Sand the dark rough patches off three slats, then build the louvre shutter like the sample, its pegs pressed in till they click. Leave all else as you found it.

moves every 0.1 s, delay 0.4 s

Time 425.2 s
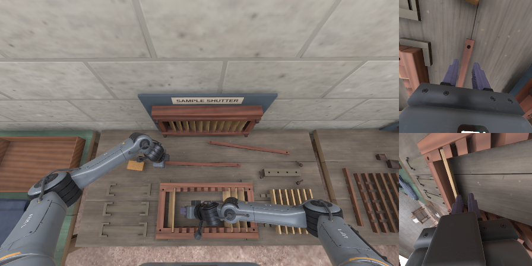C569 R476720237440580500580560499016e591638235 L448723298500600500502500600034e393622257 E500569

R555499497500500492500e531476493
R555499497500500491500e529475492
R554498497500500491503e527474491
R554498496500500491500e526473491
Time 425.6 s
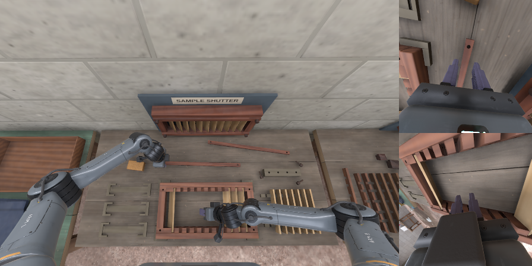C569 R503718235453588500588547499019e607629234 L448722298500600500502500600034e393622257 E500569

R555498496500500491504e524472490
R556498496500500491500e522472489
R555497497500500491500
R555498497500500491500
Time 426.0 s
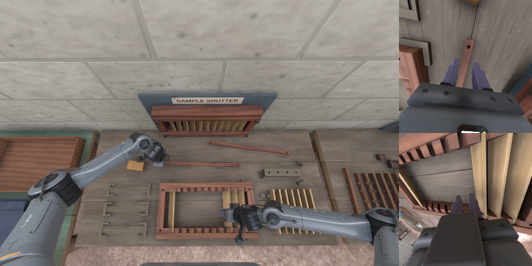C568 R528718233465594500594535499019e620617230 L448722298500600500502500600034e393622257 E500569

R554498497500500491500
R555497497500500491500
R555497497500500491500
R554498496500500491500
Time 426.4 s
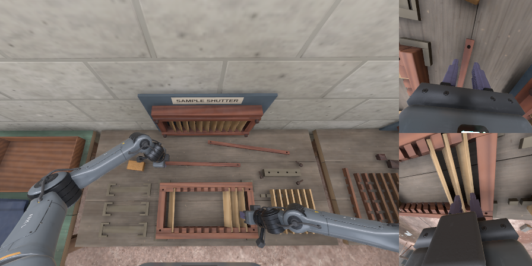C569 R550717232476597500597524499023e630604225 L448723298500600500502500600034e393622257 E500569

R549498496500500492500
R538498497500500494500
R526498499500500496500
R513499500
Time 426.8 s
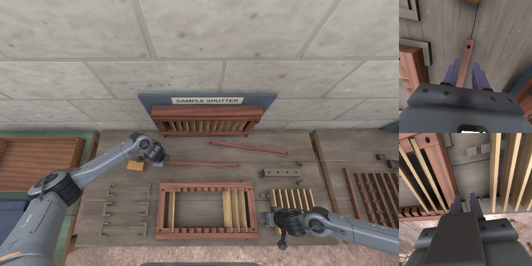C568 R577715230492600500600508499023e637592219 L448722298500600500502500600034e393622257 E500569

R504500500500500499500
hold
hold
hold
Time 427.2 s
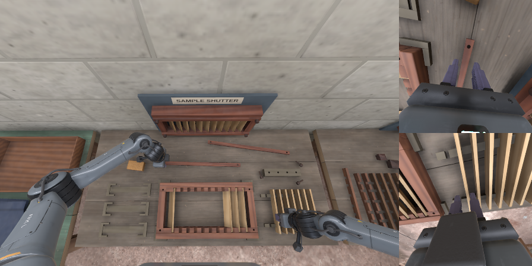C569 R593714228500600500600500499023e640584215 L448722298500600500502500600034e393622257 E500569

R500506507
R500513513
R499518515
R499520512e494516512
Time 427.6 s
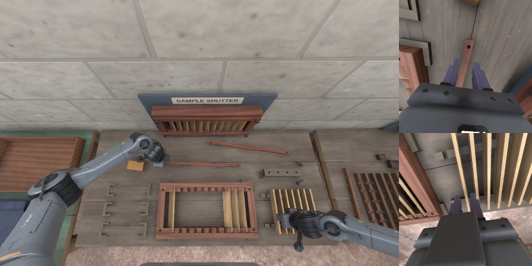C568 R593714228500600500600500499023e640584215 L448722298500600500502500600034e393622257 E500569

R500518507
R500514503
R500508499
hold
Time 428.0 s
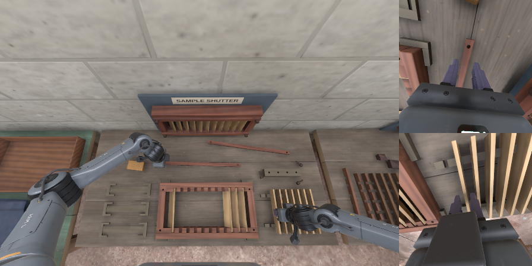C568 R593721233500600500600500499023e638589217 L448723298500600500502500600034e393622257 E500569

hold
R500499500500500500477
hold
R500500500
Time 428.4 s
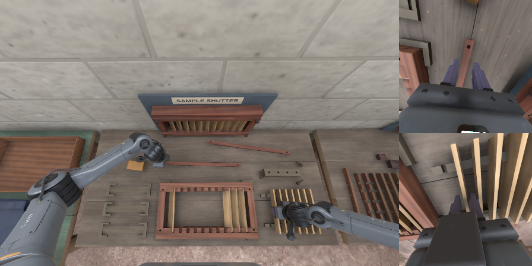C569 R593726235500600500600500499023e636593220 L448722298500600500502500600034e393622257 E500569

hold
hold
hold
hold
hold
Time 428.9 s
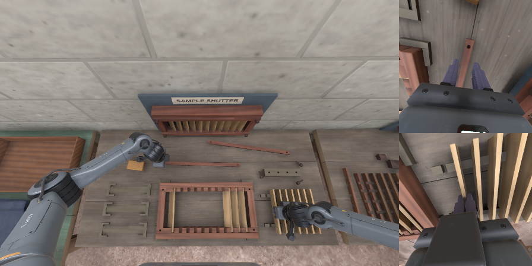C569 R593725235500600500600500499007e636593220 L448722298500600500502500600034e393622257 E500569

R500488500
R498476500
R486471500500500503500
R471472501501500506500
R458477502501500507500 L499500500
R450483501500500508500
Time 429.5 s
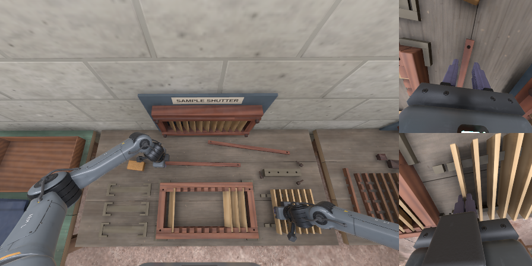C569 R593722235500600500600500499007e637592220 L448722298500600500502500600034e393622257 E500569

R447487501500499509500
R447490501501499510500
R447493501501500510500e491519512
R446494501500500510500
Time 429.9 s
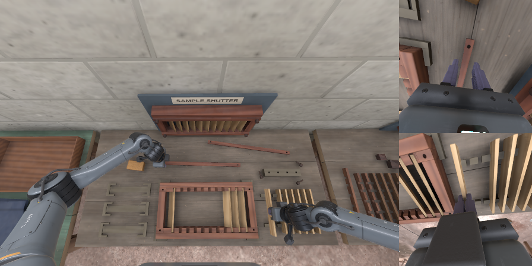C569 R578710235492600501600508499007e638587218 L448722298500600500502500600034e393622257 E500569

R446496502500500510500
R446497501501500510500
R446497501501500509500
R446497501501500509500e479527513
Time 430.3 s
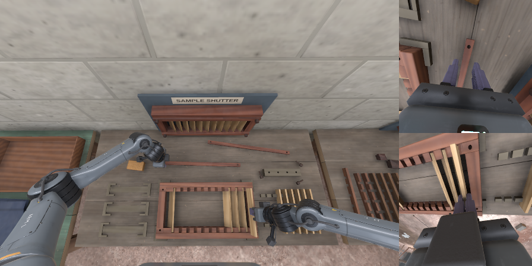C569 R554706236477597502597523500007e635595222 L448722298500600500502500600034e393622257 E500569

R446497502501499510500e478526513
R447497501501499510500e476527511
R447499500500500510500
R447502501500500510500
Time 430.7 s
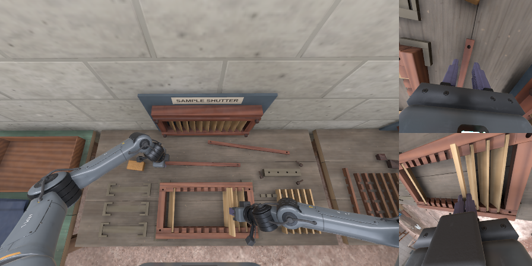C569 R533705237465594503594535500007e628607228 L448722298500600500502500600034e393622257 E500569

R447504501501500509500
R447507501501500509500e467526505
R450511501501500509500e467523505
R457513502501500508500
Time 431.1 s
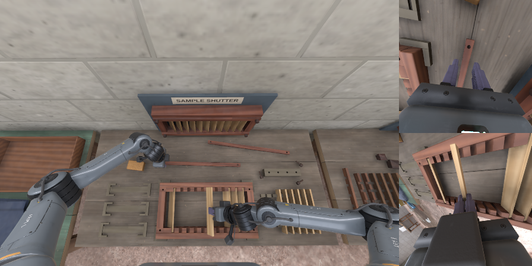C569 R506705238450586503586550501007e618619233 L448722298500600500502500600034e393622257 E500569

R474516500500500505500
R490517499500500502500
R499512497
R500505495
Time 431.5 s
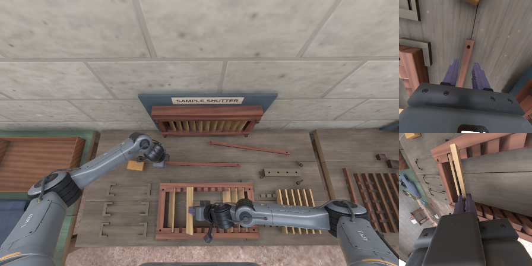C568 R483709238438579505579562502007e603631235 L448722298500600500502500600034e393622257 E500569

R500504497498500500500
R500507500496500500500
R496510500496500500500
R491513501
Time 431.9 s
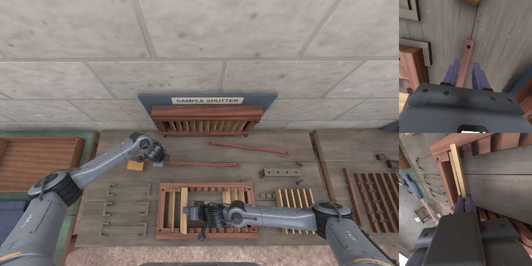C568 R478715238436577505577564503007e596635234 L448722298500600500502500600034e393622257 E500569

R488515501
R488515501e483506504
R489514501500500500500e484505504
R490512501e486505500
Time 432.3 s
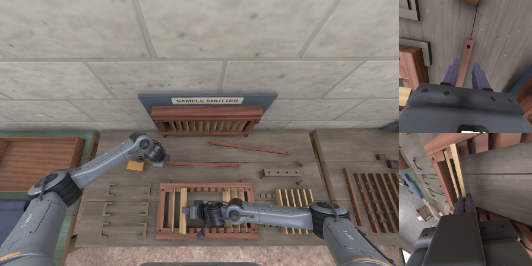C568 R477718238436576501576564499007e594636234 L448722298500600500502500600034e393622257 E500569

R494507499
hold
hold
hold
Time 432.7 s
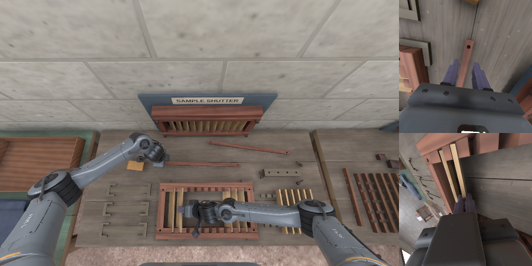C568 R472724238436576501576564499007e587639235 L448723298500600500502500600034e393622257 E500569

R500500500500500500510
R500500500500500500509
hold
hold
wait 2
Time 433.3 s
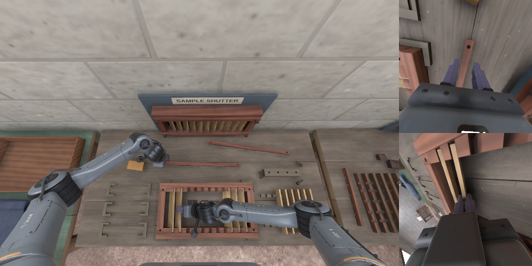C568 R470726238436576501576564499007e585640235 L448723298500600500502500600034e393622257 E500569

R502499500
R509491500
R519484500500500499504
R533483499500500496500
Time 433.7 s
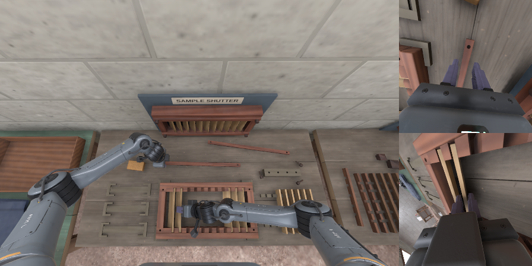C568 R470726238436576501576564499016e585640235 L448723298500600500502500600034e393622257 E500569

R544486498500500494507e536482501
R551489497500500493500e537478500
R553491497500500492500
R554494496500499491500
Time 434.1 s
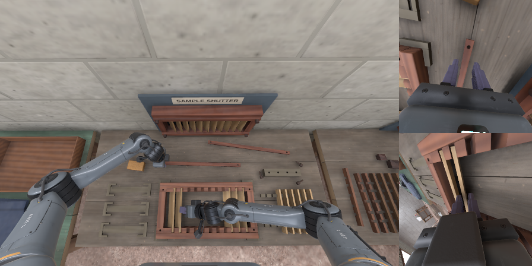C568 R475722238436577501577564499016e590638235 L448723298500600500502500600034e393622257 E500569

R554495496500500491500
R554496497500500491500e531473494
R555498496500500491500e528472495
R554498497500500491500
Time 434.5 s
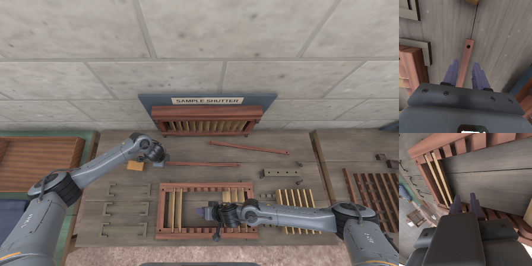C568 R499716236446584501584554499023e607629233 L448723298500600500502500600034e393622257 E500569

R555498496499500491500
R555498496500500491500
R555498496500500491500
R555498496500500491500
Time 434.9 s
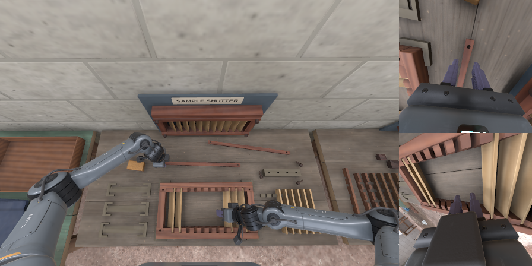C568 R521715234457590501590543499023e620617230 L448723298500600500502500600034e393622257 E500569

R554498497500500491500
R555499496500500491500
R555500496500500491500
R555500496500500491500
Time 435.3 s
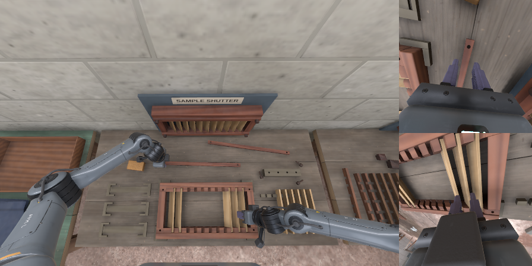C569 R549713232472596500596528499023e631604224 L448723298500600500502500600034e393622257 E500569

R554501497500500491500
R553503497500500492500
R550504497500500492500
R539503497500500493500
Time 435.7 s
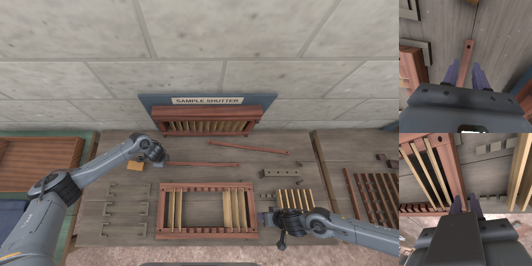C569 R573713230485599500599515499023e637591218 L448723298500600500502500600034e393622257 E500569

R525502498500500496500
R513501499500500498500
hold
hold
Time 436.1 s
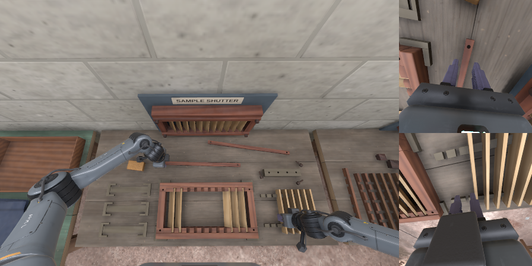C569 R596714228498600500600502499023e640582214 L448723298500600500502500600034e393622257 E500569

hold
hold
hold
R499506508
R499513514
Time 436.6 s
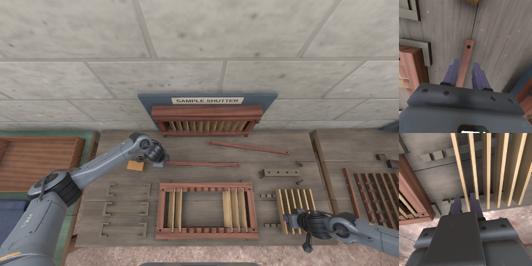C568 R601714228500600500600500499023e641580213 L448723298500600500502500600034e393622257 E500569

R499518516e495517512
R500520513e494518513
R500518508
R500514502
R500508499
